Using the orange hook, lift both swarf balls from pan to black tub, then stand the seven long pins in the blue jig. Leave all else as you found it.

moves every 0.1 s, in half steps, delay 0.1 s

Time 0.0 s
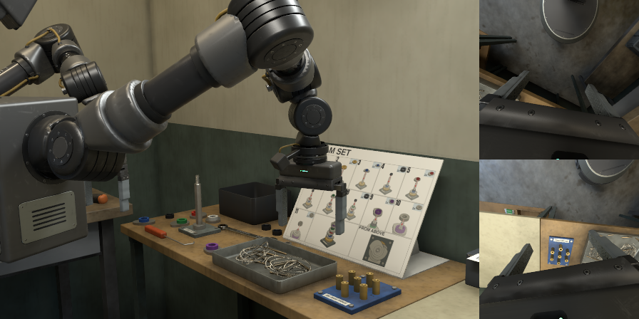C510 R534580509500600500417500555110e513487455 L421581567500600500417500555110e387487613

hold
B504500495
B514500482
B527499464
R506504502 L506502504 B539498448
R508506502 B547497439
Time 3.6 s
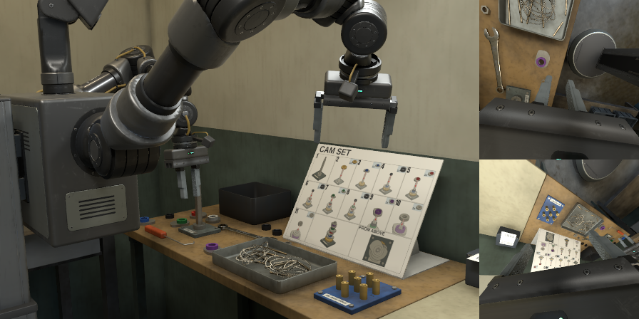C510 R552536505497591542401492510110e502478434 L466587611507599490426498432029e428499664

R497418542524460493500 L476512570486406507500e431522550
R496424538522462493500 L474510568486408507500e427524548
R498438530518468495500 L472510566485406509500e425526547
R497456520512478497500 L468512566485406509500e422526541
R499478510506488498500 L466512562485408511500
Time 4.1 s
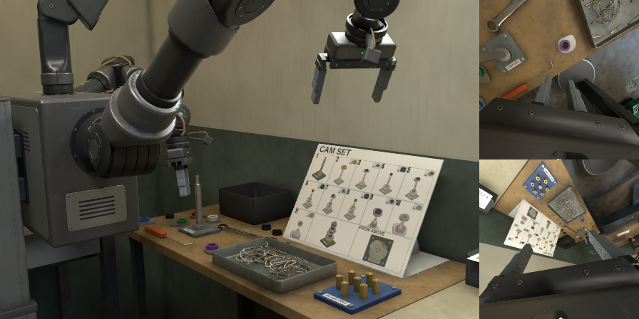C510 R551518513487583554403499478110e501472439 L461589628511598485498485401029e411505677

R498492504 L462512560485408511500
L457510559483408511500
L455510557481408513500
L451510553481408515500e417522519
R500500500 L449510551481410515500e419522513
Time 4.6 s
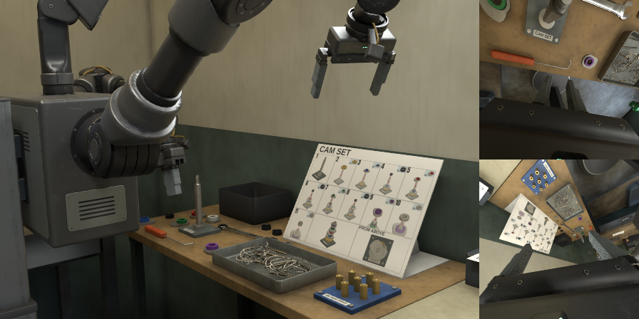C510 R551516514486582555403500474110e501471441 L451592643514597480570476432029e390512686

L447510547481410515500e413522511
L445514545479410515500e414524505
L447520543479408517500
L450528541477410519500
L464542530477412519500
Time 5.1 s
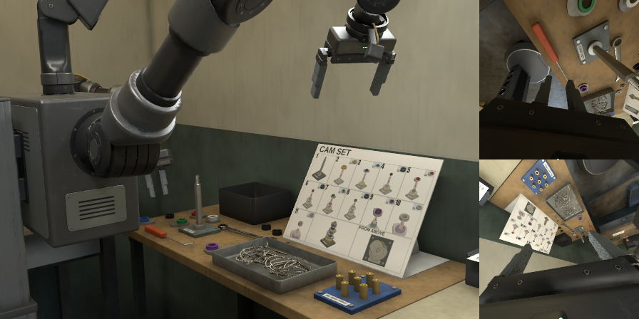C510 R551516514486582555403500474110e501472441 L438596655518595476598483506029e369518688

L477556519477416519500
L490568509483434515500
L496570502489456511500
L500558500494478504500
L500542500
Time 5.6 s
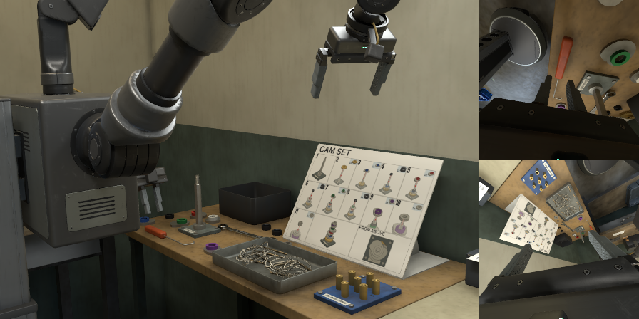C510 R551516514486582555403500474110e501471441 L434611658520594473581500559029e362528689

L498522500
L500508500
hold
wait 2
L500512500e502498502
L498526500
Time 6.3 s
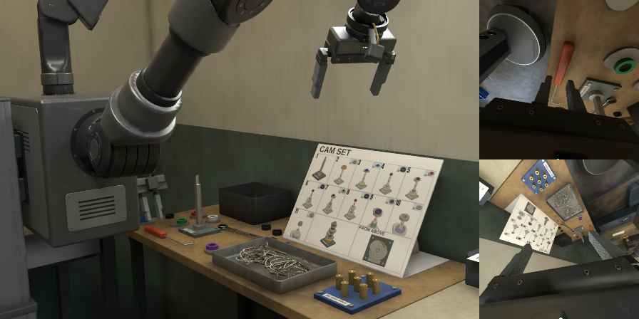C510 R551516514486582555403500474110e501471441 L434615658521594472580500560029e362531689

L498538502
L500542504
L500540502
L500532502
L500518500
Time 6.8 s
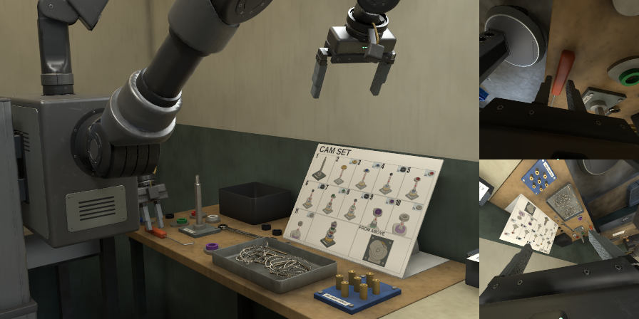C510 R551516514486582555403500474110e501472441 L434623659520594472580500560029e364534689

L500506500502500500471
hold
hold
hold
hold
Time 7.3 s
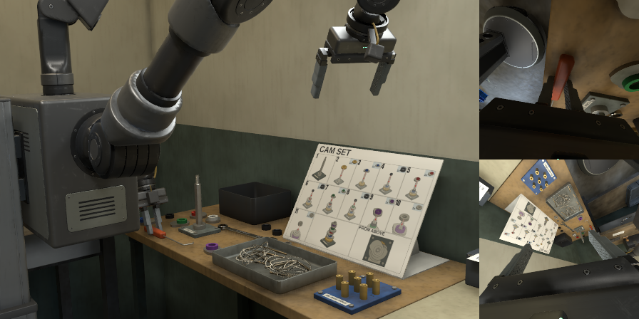C510 R551516514486582555403500474110e501472441 L434626659520594473580500560021e364535689

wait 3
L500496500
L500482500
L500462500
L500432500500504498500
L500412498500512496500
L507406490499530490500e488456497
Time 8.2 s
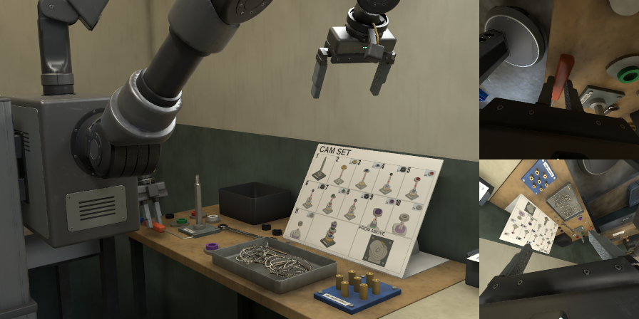C510 R551516515486582555403500474110e501472441 L434619659521594473581499559022e363532689

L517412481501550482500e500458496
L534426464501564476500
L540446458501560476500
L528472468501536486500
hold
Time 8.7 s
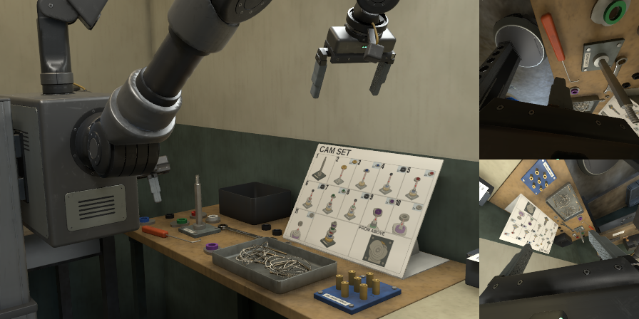C510 R551516514486582555403500474110e501471441 L439599653523591465596485524000e364524689

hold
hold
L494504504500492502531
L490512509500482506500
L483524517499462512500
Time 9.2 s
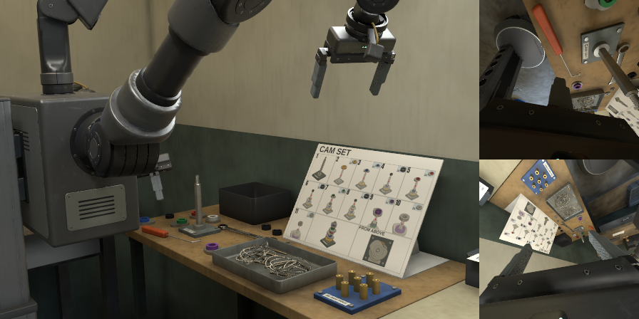C510 R551516514486582555403500474110e501471441 L440598651523591465597484520000e365524689

L475534524497444516500
L470542530495432518500
L470546532495430518500
L479552521497444514500
L491556511499464510500
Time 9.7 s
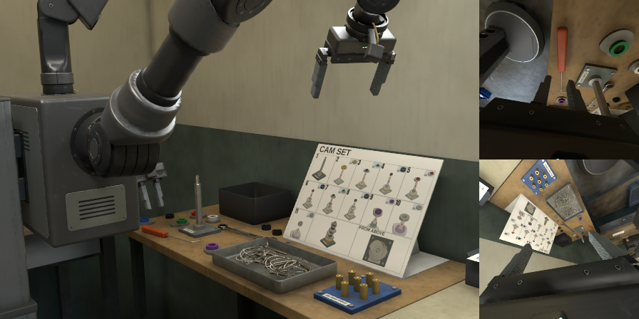C510 R551516514486582555403500474110e501471441 L434607657525593473579497561031e359528688

L498546502500484504500e508512502
L500534500
L500516500
L498506500500500500500
L500500500
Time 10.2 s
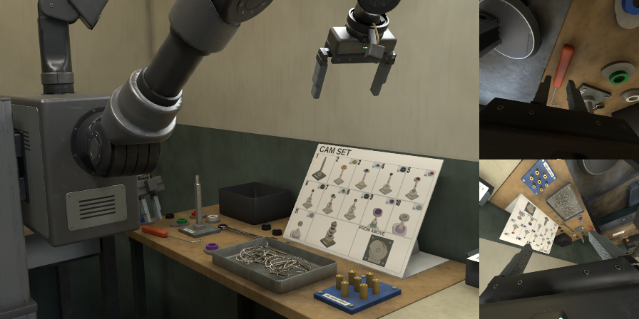C510 R551516514486582555403500474110e501471440 L433617659525594477568500573031e359532689

hold
hold
L502510500
L500520500
L500532500
L500538500
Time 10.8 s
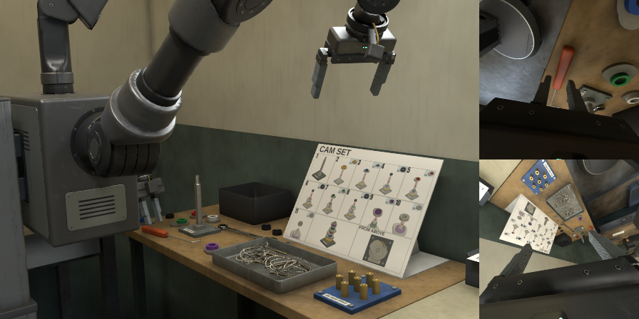C510 R551516514486582555403500474110e501471440 L433618659525594477568500573031e360533689

L502536500
L502528500
hold
L500504500
L500500500
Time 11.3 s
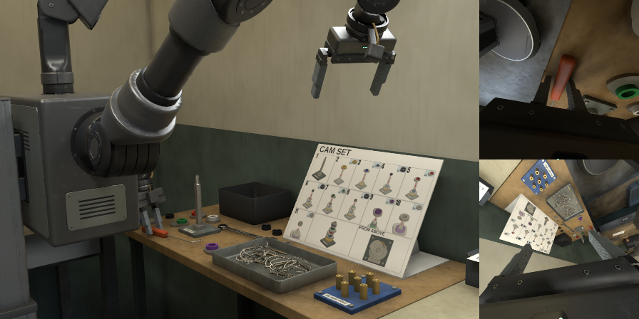C510 R551516514486582555403500474110e501471440 L434626659525594477568500574031e361536689

L500500500500500500469
hold
hold
hold
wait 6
L500492500
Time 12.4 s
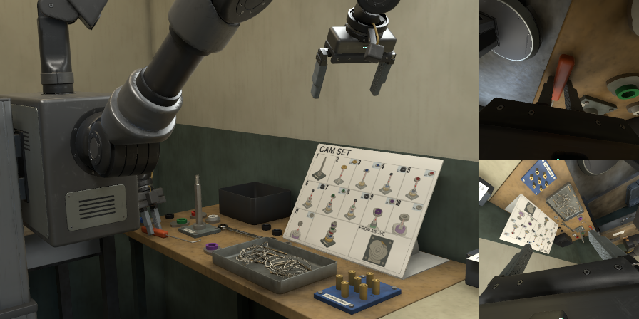C510 R551516514486582555403500474110e501471440 L434626659525594477568500574021e362536689

L500478500
L500466500
L500464500
L498472500
hold
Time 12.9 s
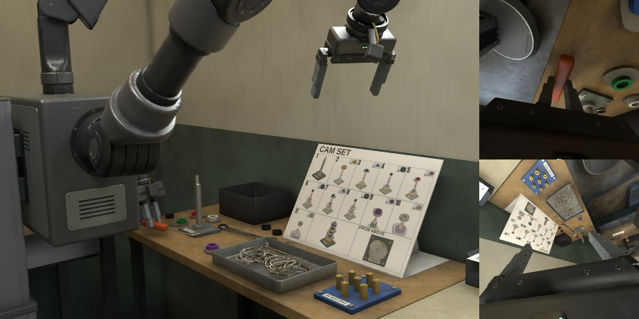C510 R551516514486582555403500474110e501471440 L434619659525594477568500574021e360533689

hold
hold
L502482500
L502460498500504498500
L504434496502522492500
L505420490503540488500e486464497
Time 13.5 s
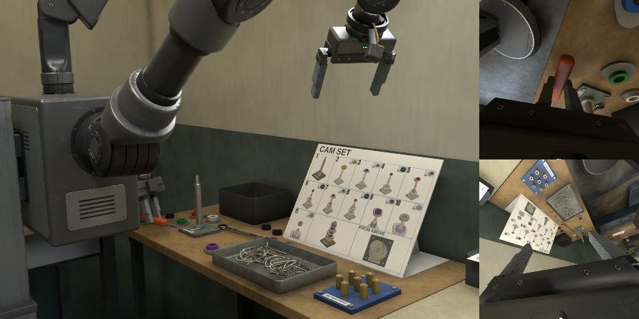C510 R551516515486582555403500474110e501471440 L434615659525594477568500573021e359532689

L521420477505556482500e506462498
L536432462505564480500
L549448449505566476500
L557456440504566474500
L560462436504566472500
